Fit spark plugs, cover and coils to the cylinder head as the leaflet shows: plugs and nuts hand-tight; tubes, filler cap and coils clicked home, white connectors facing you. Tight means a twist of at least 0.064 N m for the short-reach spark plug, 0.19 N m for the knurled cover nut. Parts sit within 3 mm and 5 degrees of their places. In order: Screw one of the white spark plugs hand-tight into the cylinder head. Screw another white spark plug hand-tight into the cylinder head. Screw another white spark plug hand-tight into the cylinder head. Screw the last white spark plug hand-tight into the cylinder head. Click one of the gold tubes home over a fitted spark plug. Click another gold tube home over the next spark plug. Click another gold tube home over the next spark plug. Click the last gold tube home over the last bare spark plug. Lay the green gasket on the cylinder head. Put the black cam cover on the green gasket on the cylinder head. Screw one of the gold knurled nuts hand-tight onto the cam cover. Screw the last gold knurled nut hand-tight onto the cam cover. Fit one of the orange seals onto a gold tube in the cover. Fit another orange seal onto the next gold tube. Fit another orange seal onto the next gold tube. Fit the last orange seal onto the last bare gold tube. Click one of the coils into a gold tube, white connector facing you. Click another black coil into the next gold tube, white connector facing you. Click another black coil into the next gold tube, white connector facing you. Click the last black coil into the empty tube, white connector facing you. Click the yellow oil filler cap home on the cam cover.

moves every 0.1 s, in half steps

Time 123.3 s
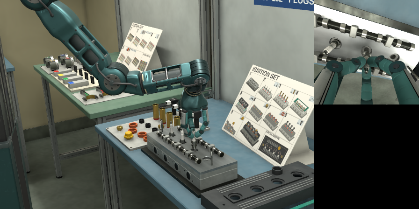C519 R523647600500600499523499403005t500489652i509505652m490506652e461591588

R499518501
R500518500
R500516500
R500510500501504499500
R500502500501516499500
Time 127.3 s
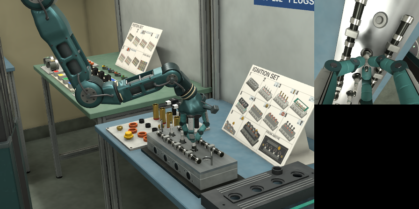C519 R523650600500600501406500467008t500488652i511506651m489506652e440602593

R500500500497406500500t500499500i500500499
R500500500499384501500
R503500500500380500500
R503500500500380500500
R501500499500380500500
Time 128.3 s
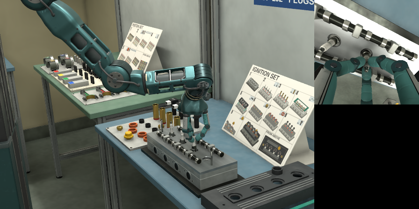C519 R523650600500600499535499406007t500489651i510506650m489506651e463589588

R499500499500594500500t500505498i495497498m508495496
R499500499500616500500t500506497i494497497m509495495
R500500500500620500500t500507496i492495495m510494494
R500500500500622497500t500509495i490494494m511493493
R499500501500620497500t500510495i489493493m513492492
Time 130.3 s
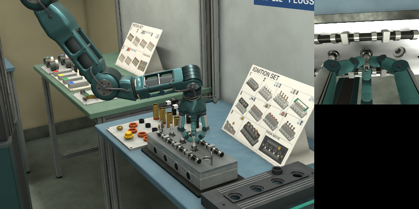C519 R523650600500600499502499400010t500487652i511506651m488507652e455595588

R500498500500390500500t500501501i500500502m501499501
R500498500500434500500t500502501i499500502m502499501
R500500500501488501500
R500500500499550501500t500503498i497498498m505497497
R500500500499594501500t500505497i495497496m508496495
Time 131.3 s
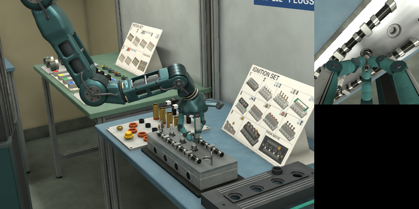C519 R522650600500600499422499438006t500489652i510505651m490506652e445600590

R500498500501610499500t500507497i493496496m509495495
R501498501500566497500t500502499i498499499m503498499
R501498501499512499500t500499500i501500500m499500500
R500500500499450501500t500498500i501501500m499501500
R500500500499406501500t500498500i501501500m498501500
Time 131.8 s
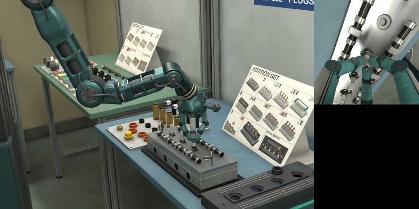C519 R522650600499600499413499451010t500487652i511507652m489507653e441601592

R500502500500384500500t500498500
R500500500501380501500i501501500
R501500499501380501500t500499500m499501500
R501498499501380501500t500499500
R500500500501380501500t500499500i501501501m499501500
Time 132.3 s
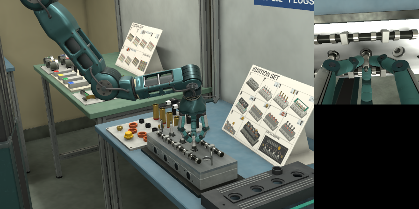C519 R523650600501600499501499400013t500485652i512507652m487507653e455595588

R501500501501388501500t500503500i499499501m503498500
R500500503501432501500t500502499i499499499m503498498
R499498501500488503500t500506497i493496496m509495495
R499498499499550501500t500501500i499499500m502499499
R500498500500594500500t500503499i496498498m506497497
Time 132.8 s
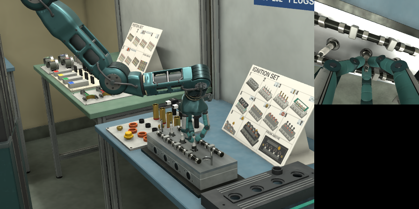C519 R523650600500600499518499402009t500487652i510506651m489506652e462591588

R500498500500616497500t500507497i492495496m510494495
R499500501501620499500t500511495i488493493m514492492
R499500501500620500500t500511494i488493493m515491491
R499500501500620500500t500511494i487493492
R499500501499620499500
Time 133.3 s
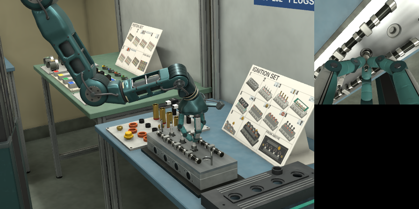C519 R522650600499600500422499437005t500489651i509505651m490506651e445600590

R500498503500612497500
R501498501500572497500
hold
hold
hold
R501498501499494499500t500505497i494496496m507495496
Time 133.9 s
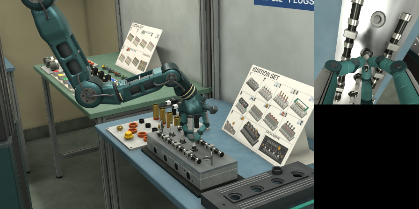C519 R522650600500600500403500475005t500489651i509505651m490506652e440602593

R501498501499482499500t500499500i499500500m501500500
R501500501499444501500i501500500m499500500
R501500501499406501500t500499500i501501500m499501500
R501500501499384501500
R501500499500380500500
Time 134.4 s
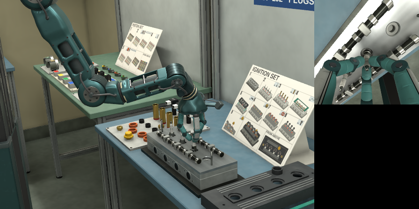C519 R522650600500600499432499426010t500487652i512507651m489506652e445600590

R501500499501380501500
R501500499501380501500
R500500500500378503500m500500499
R500500500500390503500t500501501i500500501m499500500
R500498500500434503500t500501500i499499500m503498499
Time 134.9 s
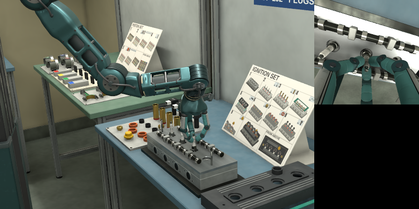C519 R523650600501600500531500405010t500487652i511506651m488507652e462590588

R500498500500488503500t500505497i493496496m509495495
R499500499499548501500t500509495i488493493m514492492
R499500499499594499500t500504498i495497497m509495496
R497498500499616499500t500505498i495497497m509495495
R497498500501620499500t500506497i493496496m511494494
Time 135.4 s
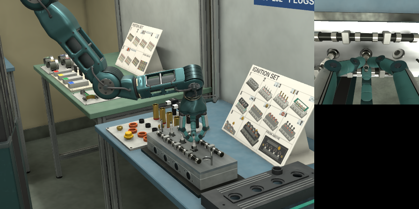C519 R523650600500600499486499401006t500488651i509505650m490506652e455595588

R499500501501620499500t500508496i491495495m512493493
R499500501500620500500t500509495i489494493m513492492
R499500501499620499500t500510495i489493493
R500498503500612497500t500507496i491495495m510494494
R500498503500566497500t500502499i497498499m503498498
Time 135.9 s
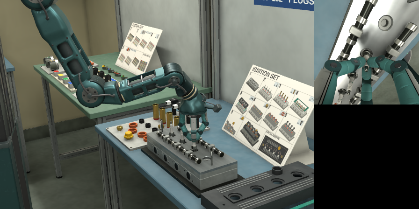C519 R522650600499600500407500463006t500489651i509505650m490506651e441602592

R501498501499512499500t500499500i501500500m499500500
R501500501497450500500t500498500i501501500m499501500
R500500500499406501500t500499500
R500502500500384500500
R501500499500380500500
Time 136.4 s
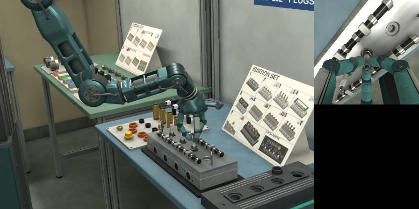C519 R522650600500600499432499426010t500487651i511507651m489507651e445600590

R501500499500380500500i499499499
R503500500501380501500
R501500501501380501500
R500498500501388501500t500500501i503502502m499501501
R500498500499432501500i500500501m502499499
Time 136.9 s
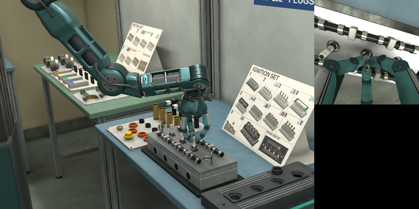C519 R523650600501600500531500405010t500487651i511506651m488507652e462590588

R500500500499488501500t500505498i493496497m509495496
R499500499499550501500t500510495i487492493m514492492
R499500499500594500500t500505498i494497497m508495496
R500500500500616500500t500505497i494497496m509495495
R500498500500620500500t500507496i493496495m510494494
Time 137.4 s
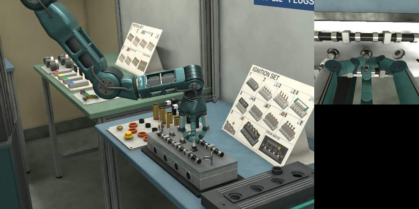C519 R523650600499600499486499401006t500488651i509505651m490506651e455595588

R499498501500620497500t500508495i491495494m512493493
R499498501500620497500t500509495i489494494m513492492
R499498501500620497500t500509495i489493493m514492491
R499498501500612497500
R501498501500572497500
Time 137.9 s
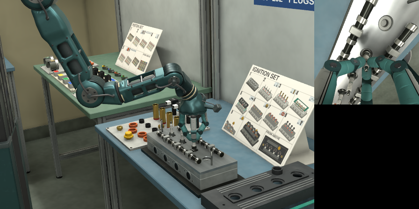C519 R522650600500600500407500463005t500489651i509505650m490506651e441602592

hold
R501498501500504500500
hold
Rt500507497i492495495m510494494
R501496501499494501500t500502499i497498498m504498498
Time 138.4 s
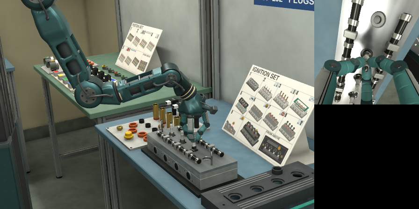C519 R522650600500600500403501475006t500489651i509505650m490506651e440602593

R501498501499482501500t500499500i501500500m499500500
R501498501499444501500
R500500500499406501500
R500500500500384500500
R500500500501380501500
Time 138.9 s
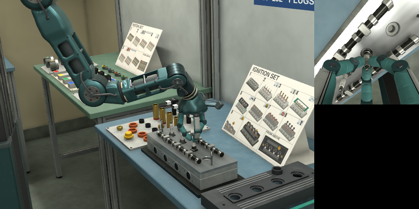C519 R522650600500600499433499426009t500487651i511506651m489506651e445600590

R501500499501380501500
R501500499501380501500i498499499
R501500501500380500500
R500500500500390500500t500497501i502501501m499501500
R500500500500434503500t500502499i497498499m505497498
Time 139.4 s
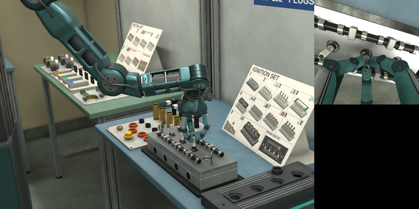C519 R523650600501600500531499405010t500487651i511506651m488507652e462591588

R500500500500488503500t500507497i491495495m511494494
R500500500499550501500t500511495i487492492m515491491
R500500500500594500500t500506498i493496496m509495495
R499498501500616500500t500506497i493496496m510494494
R499498501500620497500t500507497i491495495m511494494
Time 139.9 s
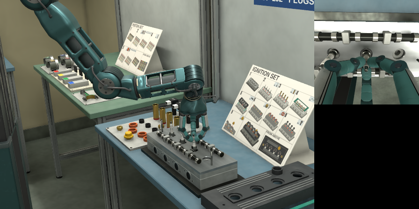C519 R523650600499600500486499401006t500488651i509505650m490506651e455595588

R499500501499620499500t500508495i489494493m513493492
R499500501499620499500t500509495m513492492
R499498501500620497500i488494493
R499498501500610497500t500506497i491495495m510494494
R501498501500568497500t500502499i497498498m503498498
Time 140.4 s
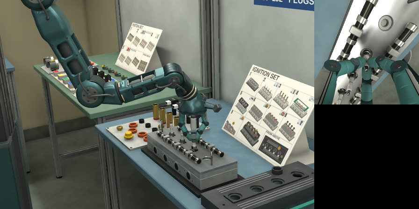C519 R522650600499600500407499463006t500489650i509505650m490506651e441602592

R501498501499512499500t500499500i501500500m499500500
R501498501497450500500
R500500500499406501500
R500500500500384500500
R501500499500380500500
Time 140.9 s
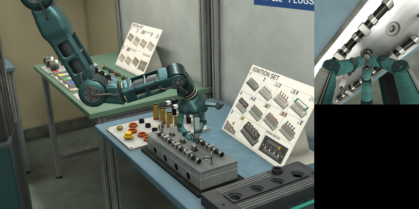C519 R522650600500600499433499426009t500487651i511506651m489506651e445600590

R501500499500380500500i498499499
R501500499501380501500
R501500501501380501500t500501500i498499499
R501500501501388501500t500499501i500500501
R500498500500434503500t500503499i495497498m506496497
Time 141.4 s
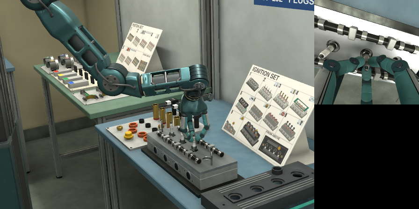C519 R523650600501600500531500405009t500487651i510506651m488507651e462590588

R500498500499488501500t500508496i489494494m512493493
R500500500499550501500
R500500500500594500500t500505498i493496496m509495496
R499500499499616499500t500505498i493496496m509495495
R500500500499620499500t500506497i491495495m511494494
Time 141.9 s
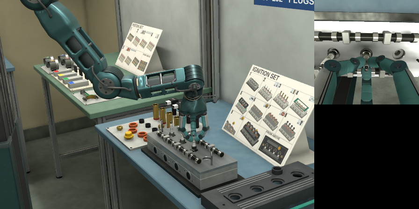C519 R523650600500600499486499401006t500488651i509505650m490506651e455595588

R499500501501620499500t500508495i490494493m512493492
R499500501501620499500i489494493m513493492
R499500501499620499500
R499498501499612499500t500508496
R501498501500572497500
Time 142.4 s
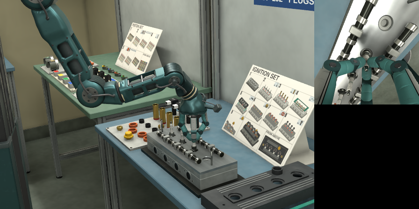C519 R522650600499600500407499463005t500489650i509505650m490506651e441602592

R501498501500528497500
hold
hold
R501498501499494501500t500506497i491495495m509495495
R501498501499482501500t500502499i497498498m503498498
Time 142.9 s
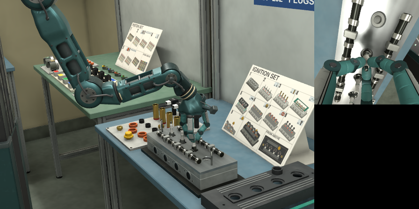C519 R522650600500600500403500474006t500489650i509505650m490506651e440602593

R501498501499444501500t500499500i501500500m499500500
R500498500499406501500
R500500500500384500500
R500500500501380501500
R500500500501380501500
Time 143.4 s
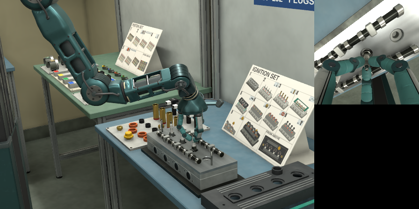C519 R522650600500600499450499414009t500487651i511506651m489506651e448599589

R503500500501380501500i498499499
R503500500500380500500t500501500m501499500
R501500501500388500500t500498501i500500501m500500501
R499500501500432503500t500503499i495497498m506496497
R500498500500488503500t500508496i489494494m512493493
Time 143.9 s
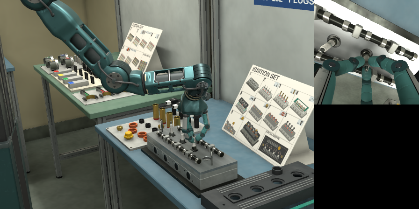C519 R523650600500600500540500408009t500487651i510506651m489507652e464589588

R501500499500550500500t500510495i487492492m514492491
R500500500499596499500t500504498i493496495m509495495
R499498499499616499500t500504498i493496496m509495495
R500498500501620499500t500506497i491495494m510494493
R500500500501620499500t500507496i489494493m512493493
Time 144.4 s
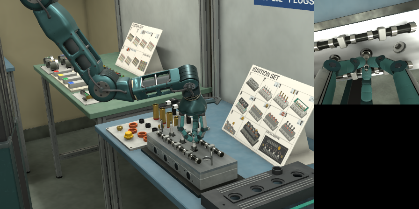C519 R523650600499600499465499406006t500489650i509505650m490506651e451597589

R499498501499620499500t500508496i488493493m512493492
R499498501499620499500
R499498501500610497500t500506497i491495495m509495495
R501498501500568497500t500502499i497498498m503498498
R501498501499512499500t500499500i500500499m499500500
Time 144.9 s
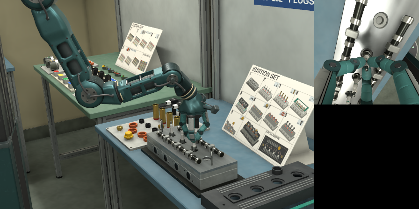C519 R523650600500600500404500472006t500489650i509505651m490506651e440602593

R500498500500450500500
R500500500499406501500
R500500500500384500500t500501500i498499500
R500500500500380500500i498499500m501499500
R501500499500380500500
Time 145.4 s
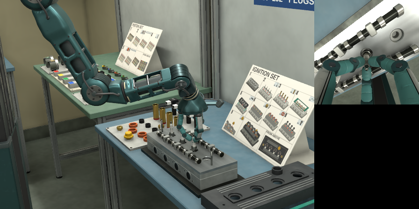C519 R522650600500600499450499413009t500487651i511506651m489506651e448599589

R503500500501380501500t500502499
R501500501501380501500i498499499
R501498501501390501500t500499501i499500500
R500498500501434501500t500503499i494496497m507496497
R500498500500488500500t500508496i488493493m513493492
